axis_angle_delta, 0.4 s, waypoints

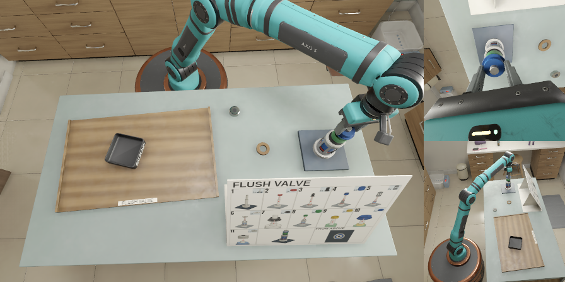R 868 97 1066, 0 0 -100, -47 -88 0, 43. Base. Camera 868 -363 1688, -31 20 -93, 61 80 -3

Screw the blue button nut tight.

position: 0.1 0.0 -0.1; rotation: 0.00 0.00 -1.00 61.9; gripper: 3.2
base: 0.0 0.0 0.0
